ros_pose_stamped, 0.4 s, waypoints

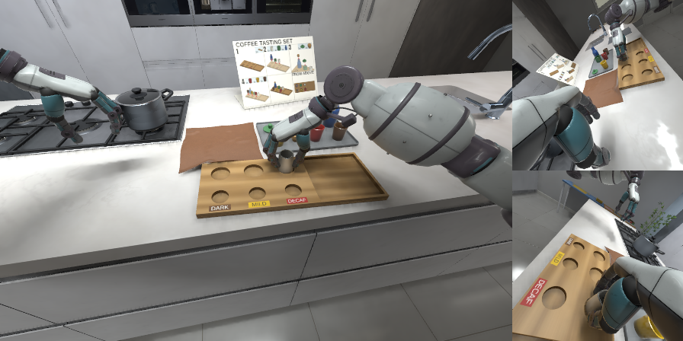R 703 -91 970, 0 0 -100, 10 99 0, 35, tips 22 29 153, 30 82 154, 6 86 154. L 697 424 1079, 0 0 -100, -58 82 0, 64, tips 22 -16 153, 30 -101 154, 6 -100 154. Base. Head 0 42. Camera 231 0 1358, 74 0 -67, 0 -100 0
right_pose: {position: {x: 0.7027, y: -0.0906, z: 0.9700}, orientation: {x: -0.051, y: -0.999, z: 0.001, w: 0.000}}
right_gripper: {position: 0.0351}
right_thumb: {thumb_x: 0.0222, thumb_y: 0.0290, thumb_z: 0.1531}
right_index: {index_x: 0.0298, index_y: 0.0824, index_z: 0.1537}
right_middle: {middle_x: 0.0062, middle_y: 0.0865, middle_z: 0.1540}
left_pose: {position: {x: 0.6971, y: 0.4242, z: 1.0793}, orientation: {x: -0.303, y: 0.953, z: 0.001, w: 0.001}}
left_gripper: {position: 0.0644}
left_thumb: {thumb_x: 0.0216, thumb_y: -0.0157, thumb_z: 0.1530}
left_index: {index_x: 0.0298, index_y: -0.1007, index_z: 0.1543}
left_middle: {middle_x: 0.0062, middle_y: -0.1001, middle_z: 0.1542}
base: {forward: 0.0000, left: 0.0000, turn_left: 0.000}
head: {pan: -0.002, tilt: 0.732}

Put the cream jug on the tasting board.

right_pose: {position: {x: 0.7032, y: -0.0907, z: 0.9693}, orientation: {x: -0.051, y: -0.999, z: 0.002, w: 0.001}}
right_thumb: {thumb_x: 0.0222, thumb_y: 0.0279, thumb_z: 0.1531}
right_index: {index_x: 0.0299, index_y: 0.0835, index_z: 0.1537}
right_middle: {middle_x: 0.0061, middle_y: 0.0877, middle_z: 0.1541}
left_pose: {position: {x: 0.6981, y: 0.4239, z: 1.0794}, orientation: {x: -0.303, y: 0.953, z: 0.001, w: 0.001}}
left_gripper: {position: 0.0646}
left_thumb: {thumb_x: 0.0218, thumb_y: -0.0155, thumb_z: 0.1530}
left_index: {index_x: 0.0298, index_y: -0.1009, index_z: 0.1543}
left_middle: {middle_x: 0.0060, middle_y: -0.1010, middle_z: 0.1542}
base: {forward: 0.0001, left: 0.0003, turn_left: 0.000}
